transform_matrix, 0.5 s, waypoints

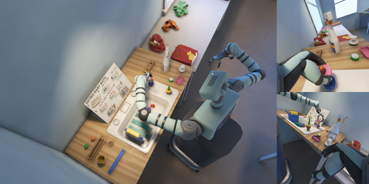R 267 -428 209, -21 38 -90, 87 50 0, 56, tips 13 5 105, 18 73 105, 4 73 106. L 587 23 205, -30 -31 -90, -71 71 -1, 34, tips 13 -16 104, 17 -60 105, 3 -64 106. Base. Camera -4 644 1597, 37 -29 -88, -72 -69 -8
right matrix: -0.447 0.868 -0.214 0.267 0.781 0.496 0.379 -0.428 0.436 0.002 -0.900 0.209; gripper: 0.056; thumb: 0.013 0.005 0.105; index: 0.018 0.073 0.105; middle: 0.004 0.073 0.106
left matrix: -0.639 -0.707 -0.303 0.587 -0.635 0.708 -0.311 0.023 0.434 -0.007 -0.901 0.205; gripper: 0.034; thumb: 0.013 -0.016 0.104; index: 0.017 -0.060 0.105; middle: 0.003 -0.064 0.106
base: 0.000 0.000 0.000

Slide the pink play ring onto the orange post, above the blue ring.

right matrix: -0.447 0.868 -0.215 0.267 0.782 0.496 0.379 -0.428 0.435 0.001 -0.900 0.209; thumb: 0.013 0.005 0.104
left matrix: -0.640 -0.707 -0.302 0.587 -0.635 0.707 -0.310 0.024 0.433 -0.007 -0.901 0.182; gripper: 0.019; thumb: 0.013 -0.026 0.102; index: 0.017 -0.057 0.105; middle: 0.004 -0.058 0.104
